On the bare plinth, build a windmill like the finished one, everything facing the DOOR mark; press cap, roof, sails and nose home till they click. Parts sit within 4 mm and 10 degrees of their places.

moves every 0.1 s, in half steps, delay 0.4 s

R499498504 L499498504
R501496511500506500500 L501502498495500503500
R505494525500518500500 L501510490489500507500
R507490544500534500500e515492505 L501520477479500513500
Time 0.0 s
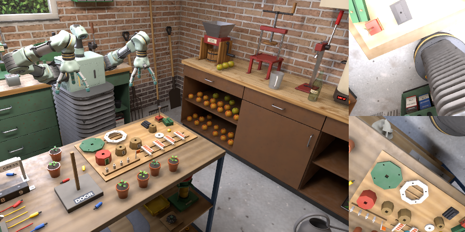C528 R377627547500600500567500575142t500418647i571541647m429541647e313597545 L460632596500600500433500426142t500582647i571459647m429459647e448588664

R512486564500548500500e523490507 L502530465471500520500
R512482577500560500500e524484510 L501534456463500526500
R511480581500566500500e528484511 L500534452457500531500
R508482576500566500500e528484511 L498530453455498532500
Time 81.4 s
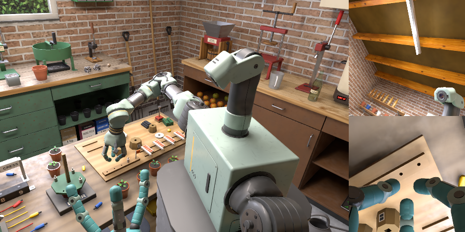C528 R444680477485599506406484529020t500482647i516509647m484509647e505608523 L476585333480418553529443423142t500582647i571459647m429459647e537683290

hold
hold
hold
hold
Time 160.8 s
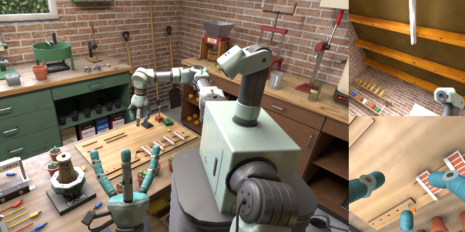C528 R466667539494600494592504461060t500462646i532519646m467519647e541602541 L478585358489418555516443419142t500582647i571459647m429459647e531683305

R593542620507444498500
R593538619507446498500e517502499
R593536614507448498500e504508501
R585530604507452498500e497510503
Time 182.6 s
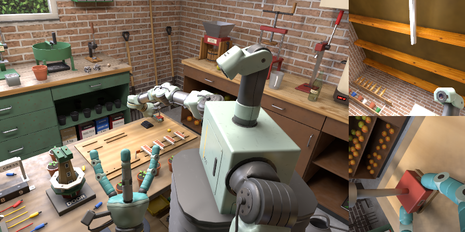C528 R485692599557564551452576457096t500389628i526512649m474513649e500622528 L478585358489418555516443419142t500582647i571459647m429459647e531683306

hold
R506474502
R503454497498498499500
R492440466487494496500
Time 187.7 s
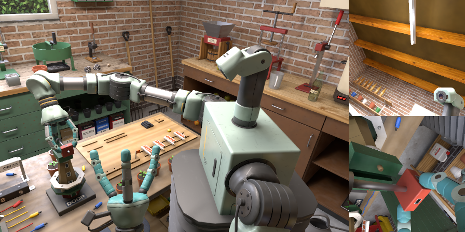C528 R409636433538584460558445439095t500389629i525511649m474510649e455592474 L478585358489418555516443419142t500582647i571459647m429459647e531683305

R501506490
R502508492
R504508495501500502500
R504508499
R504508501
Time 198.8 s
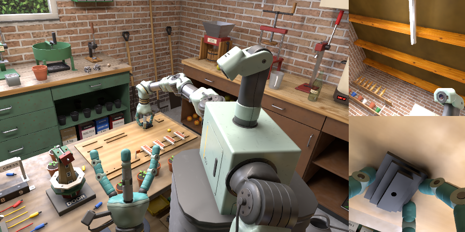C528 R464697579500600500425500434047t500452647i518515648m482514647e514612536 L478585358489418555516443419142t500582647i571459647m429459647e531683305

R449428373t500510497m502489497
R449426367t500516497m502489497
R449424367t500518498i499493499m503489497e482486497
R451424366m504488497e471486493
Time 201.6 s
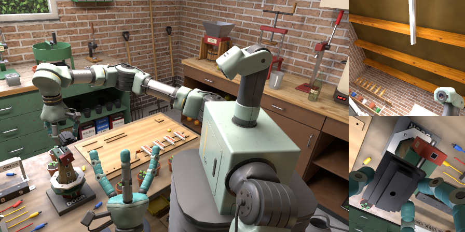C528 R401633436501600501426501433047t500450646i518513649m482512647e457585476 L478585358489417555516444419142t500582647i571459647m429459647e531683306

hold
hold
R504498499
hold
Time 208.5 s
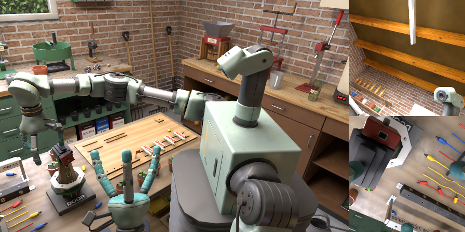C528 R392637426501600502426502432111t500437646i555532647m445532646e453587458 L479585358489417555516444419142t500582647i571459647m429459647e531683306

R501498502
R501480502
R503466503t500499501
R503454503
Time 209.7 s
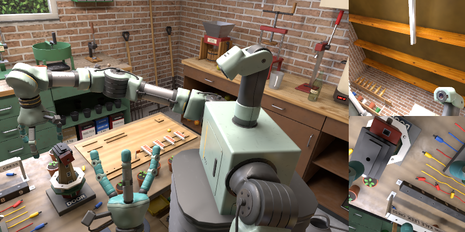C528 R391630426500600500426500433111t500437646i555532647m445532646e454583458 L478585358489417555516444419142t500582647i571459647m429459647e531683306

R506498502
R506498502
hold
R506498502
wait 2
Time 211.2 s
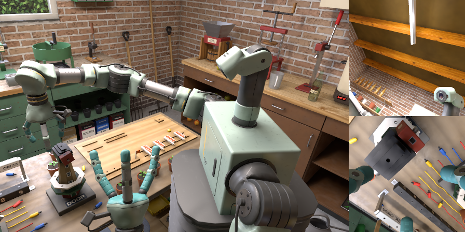C528 R398629433500600501458500409082t500449646i543525647m459524646e456581471 L478585358489417555516443419142t500582647i571459647m429459647e531683306

R558512557501394498500t500512500i489494500m510494500
R558516556500394500500t500512500i489494500m510494500
R560520556500396500500t500512500i489494500m510494500
R560524558500396500500t500512500i495497500m504498500
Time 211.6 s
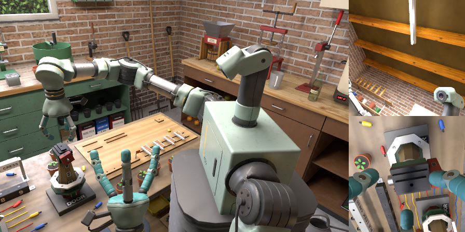C528 R408629443500600500518500402056t500459647i530517647m472517646e462579487 L478585358489418555516443419142t500582647i571459647m429459647e531683306

R560526558501396498500t500512500i495497500m504498500
R558532557501394498500t500507498i490494496m510494496
R558536556500394500500t500502500i497498500m503498500
R558538556500394500500t500506498i493496497m506496497
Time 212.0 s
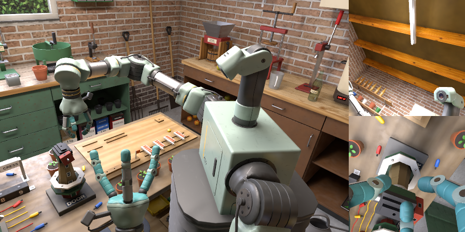C528 R417632452499600500572500431029t500474647i518511647m482510647e470580500 L478585358489418555516443419142t500582647i571459647m429459647e531683306

R558542556500394500500t500515494i484491490m515492491
R558544557500394500500t500501500i499500500m501500500
R558548557500394500500t500495503i508504504m493504504
R558550557500394500500
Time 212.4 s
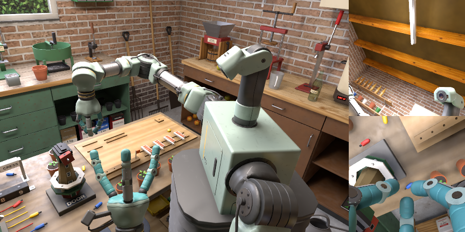C528 R427639462500600500599500486015t500482646i512507646m488507645e478582511 L478585358489418555516443419142t500582647i571459647m429459647e531683306

R560552556501394498500
R558554556500396500500
R558556556500396500500i501501500
R558560556500394500500
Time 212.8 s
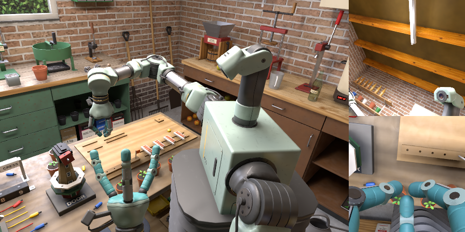C528 R436647472500600500588501547015t500483646i513507646m487507646e488586521 L478585358489418555516443419142t500582647i571459647m429459647e531683306

R558562556502394501500
R558564556502394501500
R558564556500394500500
R558564556500396500500
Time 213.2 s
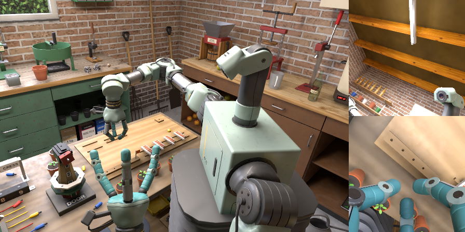C528 R446657482500600500545500589018t500483647i515509646m485508646e498592529 L478585358489418555516443419142t500582647i571459647m429459647e531683306

R555560552500400500500
R551554545500412500500
R541546538500426500500
R531534528500444500500
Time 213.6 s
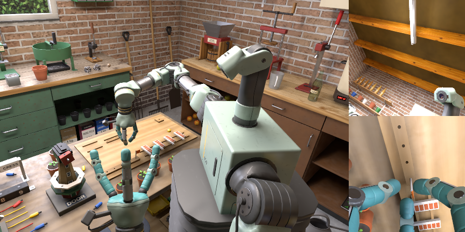C528 R456669491500600500484500599018t500483647i515509646m485508646e510598535 L478585358489418555516443419142t500582647i571459647m429459647e531683306

R521524519502460501500
R514512510502478501500
hold
R504498499500498500500
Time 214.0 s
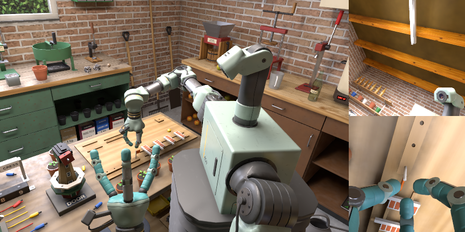C528 R463678499500600499442500581018t500483647i515509646m485508646e519603538 L478585358489418555516443419142t500582647i571459647m429459647e531683306

hold
hold
hold
hold
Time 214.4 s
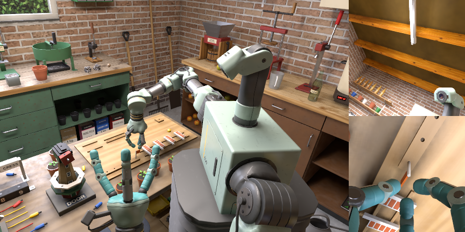C528 R465680500500600500434500575018t500483647i515509646m485508646e521603539 L478585358489418555516443419142t500582647i571459647m429459647e531683306

R501496498
R499496496
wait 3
R502496499
hold
R504506499499500502500
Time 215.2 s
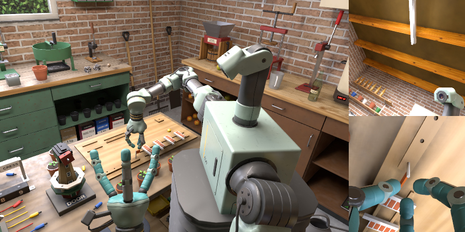C528 R464679500500600500434500575018t500483647i515509646m485508646e521603538 L478585358489418555516443419142t500582647i571459647m429459647e531683306

R506526500496500505500
R506542500
R504546499
R502534499
R502518499499500502500
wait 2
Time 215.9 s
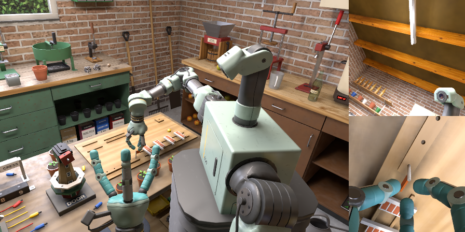C528 R465684500498600498434500575018t500483647i515509646m485508646e521604539 L478585358489418555516443419142t500582647i571459647m429459647e531683306

hold
Rt500505500i497498500m503498500
Ri496498500m504498500
Rt500506500i496498500m504498500
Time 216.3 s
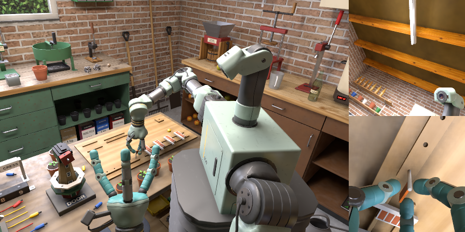C528 R465688500497600498434500575018t500483647i515509646m485508646e521604539 L478585358489418555516443419142t500582647i571459647m429459647e531683306

Rt500505500i496498500m504498500
Rt500505500i496497500m504498500
Rt500500499i496497500m504497500
Ri495497499m505496499
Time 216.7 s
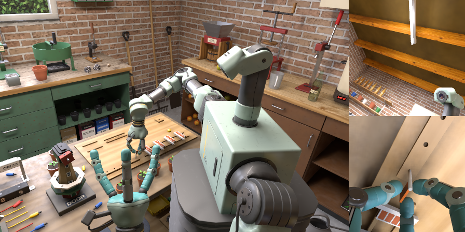C528 R465688500497600498434500575012t500487647i513507647m488507647e521604539 L478585358489418555516443419142t500582647i571459647m429459647e531683306

Rt500500499i495496499m505496499
Rt500505498i495497497m505497497
Rt500514493i486492490m514492490
Rt500521488i478487482m522487481
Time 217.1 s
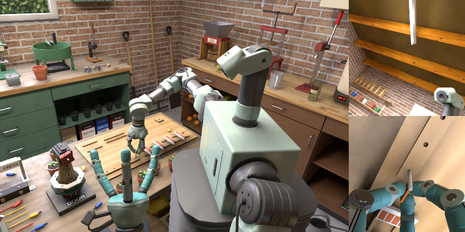C528 R465688500497600498434500575005t500489647i509506647m492506647e521604539 L478585358489418555516443419142t500582647i571459647m429459647e531683306

Rt500522487i476486480m524485479
Rm524486480
Rm523486481
hold
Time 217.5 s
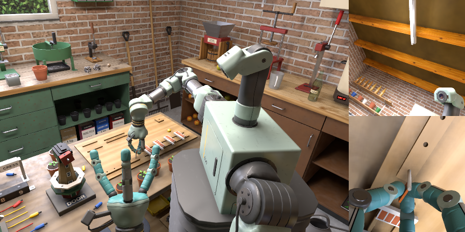C528 R465688500497600498434500575000t500490646i506504646m494504646e521604539 L478585358489418555516443419142t500582647i571459647m429459647e531683306

hold
R502478499
R499456496
R486432477
R468416455
R452404433501498498500
R440396423
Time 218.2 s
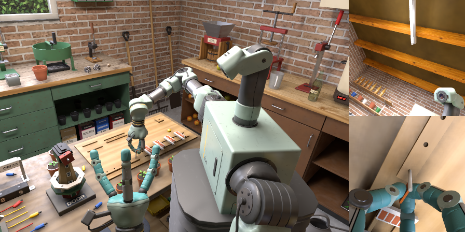C528 R465687500497600498434500575000t500491646i505504645m495504645e522604539 L478585358489418555516443419142t500582647i571459647m429459647e531683306

R433392419
R432390416
R432390416e404432443
R429392418501500498500e405430435
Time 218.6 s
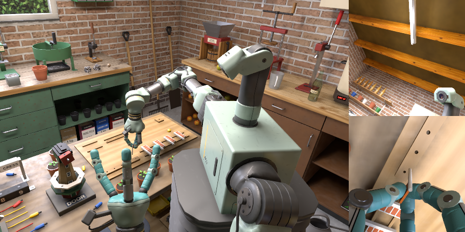C528 R459673493497600498434500575000t500491646i505504645m495504645e512600536 L478585358489418555516443419142t500582647i571459647m429459647e531683306

R427394419
R425396416501498498500
R421398415
R419402415
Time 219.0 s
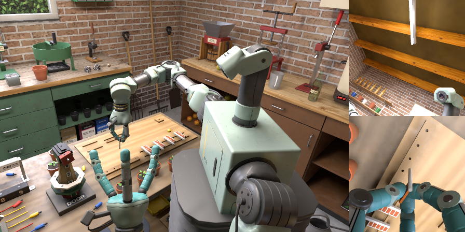C528 R446655479498600498433500575000t500491646i505504645m495504645e496589527 L478585358489418555516443419142t500582647i571459647m429459647e531683306

R416408412
R414414411502500501500
R411428410
R412442412
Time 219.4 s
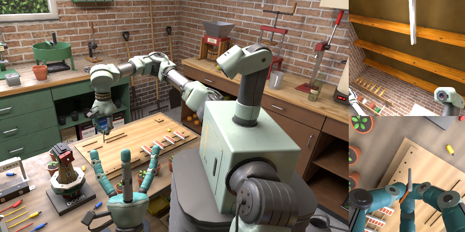C528 R433638465499600498433501574000t500491646i505504645m495504645e482578514 L478585358489418555516443419142t500582647i571459647m429459647e531683306

R420466421502498501500
R433486433
R455504455
R475514473
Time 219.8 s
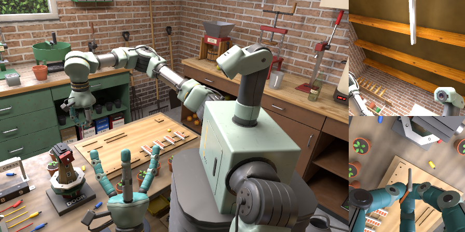C528 R417624450500600499433500574000t500491646i505504645m495504645e470569494 L478585358489417555516443419142t500582647i571459647m429459647e531683306

R490512491
hold
hold
hold
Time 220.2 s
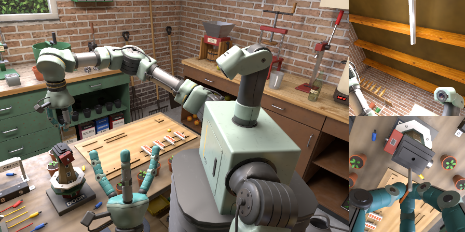C528 R406621440501600500432500574000t500491646i505504645m495504645e464569482 L478585358489417555516444419142t500582647i571459647m429459647e531683306

hold
hold
hold
R504498501
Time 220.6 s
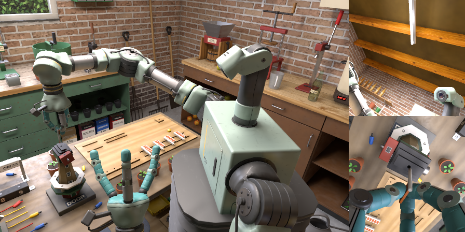C528 R405623439500600500432500573000t500491646i505504645m495504645e463570480 L478585358489418555516443419142t500582647i571459647m429459647e531683306

hold
R504498501
R504498501
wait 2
R504500501501500498500
R504502501499502498500
R504506501
R504508501497502497500
R503510503
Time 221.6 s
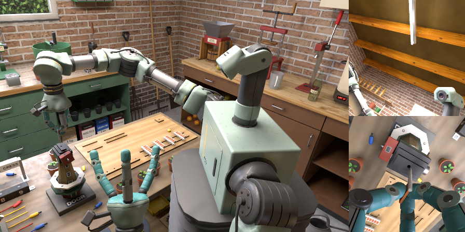C528 R405624439500600500432500574000t500491646i505504645m495504645e463570480 L478585358489418555516443419142t500582647i571459647m429459647e531683306

R504510501499500498500
R504510501
R504510499
R504510501
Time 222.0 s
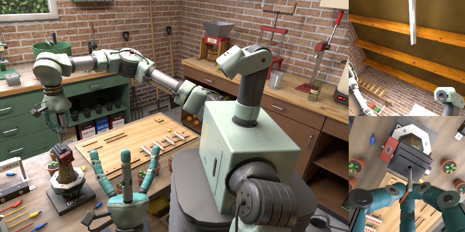C528 R405625439501600499433502574000t500491646i505504645m495504645e463571480 L478585358489418555516443419142t500582647i571459647m429459647e531683306

R502510501
R502510501
R502510499
R504510499
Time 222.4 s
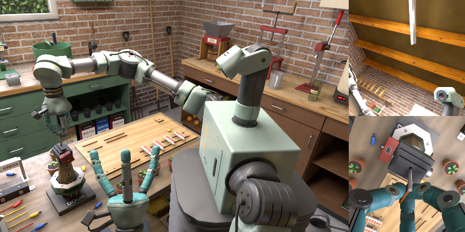C528 R405627440502600499433503574000t500491646i505504645m495504645e462572481 L478585358489418555516443419142t500582647i571459647m429459647e531683306

R504510501
R504508501
hold
hold
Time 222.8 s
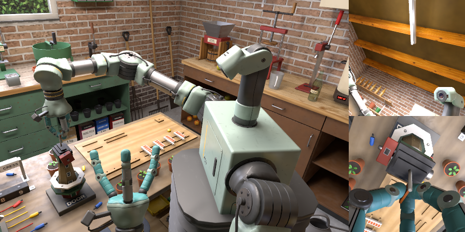C528 R405629440502600499433503574000t500491646i505504645m495504645e462573481 L478585358489418555516443419142t500582647i571459647m429459647e531683306

Rt500520488
hold
hold
Rt500511495i488492492m513492492
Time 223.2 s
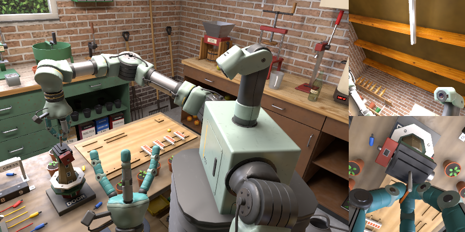C528 R405631440502600498433503574000t500491646i505504645m495504645e462574482 L478585358489418555516443419142t500582647i571459647m429459647e531683306

Rt500501500i499500500m501500500
Rt500499500i501501500m499501500
Rt500498499i502501499m498501499
Rt500497499i503501499m497501499
Rt500497500
Rt500497500i502501500m498501500
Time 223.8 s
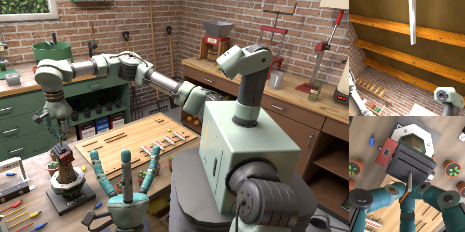C528 R405630440502600498433503574002t500489647i506505646m494505647e462574482 L478585358489418555516443419142t500582647i571459647m429459647e531683306

Rt500499500i503501501m497501501
Ri503501501m497501501
Ri503501501m497501501
R502488501
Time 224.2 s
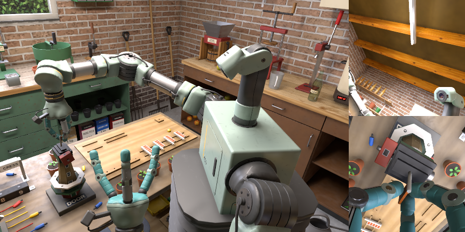C528 R405631440502600499433503574008t500486646i509506645m491506646e462574482 L478585358489418555516443419142t500582647i571459647m429459647e531683306

R502474501
R502456499m499500500
R504442499
R504440499
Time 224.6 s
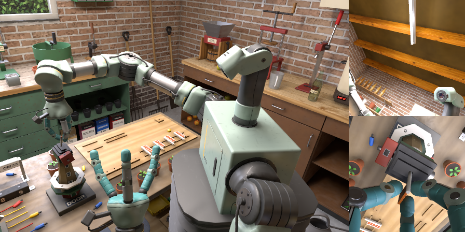C528 R405631440502600499433503574012t500485646i512507646m488507646e462574482 L478585358489418555516443419142t500582647i571459647m429459647e531683306

R504450499
R502466499
hold
R502492501
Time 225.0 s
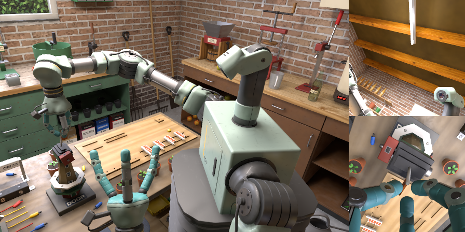C528 R405624440502600498433503574013t500485646i513507646m487507647e463569480 L478585358489418555516443419142t500582647i571459647m429459647e531683306

hold
hold
B497502502
B489507506
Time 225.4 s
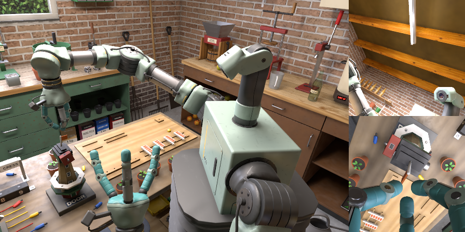C528 R405619440502600498433503574013t500485646i513507646m487507647e463567479 L478585358489418555516443419142t500582647i571459647m429459647e531683306

R507496498 B477514513
Rt500499500 B464522519
B454528525
B448531528
